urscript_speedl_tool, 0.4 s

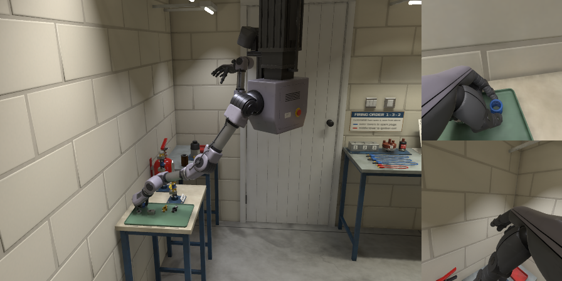R 39 222 2193, -67 74 0, -42 -38 82, 96, tips 15 -12 123, 26 105 124, 5 106 125, -16 106 122, -40 102 103. L -415 886 1723, 6 87 49, 99 -10 5, 12, tips 15 -27 125, 22 -63 126, 5 -43 74, -11 -40 66, -27 -38 59. Base. Camera 912, -1 28 96, 100 2 0

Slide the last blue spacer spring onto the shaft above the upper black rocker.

speedl(in_tool([0.000, 0.000, 0.000, 0.00, 0.00, 0.00]), a=5) # right
rq_move(0) # right
set_thumb([0.000, 0.000, 0.000]) # right
set_index([0.000, 0.000, 0.000]) # right
set_middle([0.000, 0.000, 0.000]) # right
set_ring([0.000, 0.000, 0.000]) # right
set_little([0.000, 0.000, 0.000]) # right
speedl(in_tool([0.024, 0.008, -0.040, 0.00, 0.00, 0.00]), a=5) # left
rq_move(255) # left
set_thumb([0.003, -0.036, -0.010]) # left
set_index([-0.002, 0.030, -0.012]) # left
set_middle([0.000, 0.000, -0.012]) # left
set_ring([0.000, 0.000, -0.012]) # left
set_little([0.001, 0.000, -0.008]) # left
set_base([0.000, 0.000, 0.000])
